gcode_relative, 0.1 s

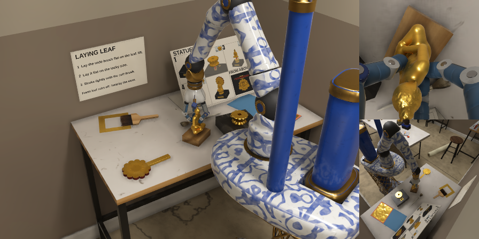R 441 -64 896, -1 1 -100, 98 17 -1, 16, tips 0 -24 146, 8 10 143, -8 9 142. Base. Camera -441 933 1763, 58 -60 -55, -73 -69 -3

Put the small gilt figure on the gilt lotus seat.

G91 G1 X0.0 Y0.0 Z0.0 A0.0 B0.0 C0.0 S2.0
M100 (index) 2.1 -0.8 1.1
M100 (middle) -1.1 -0.5 1.0
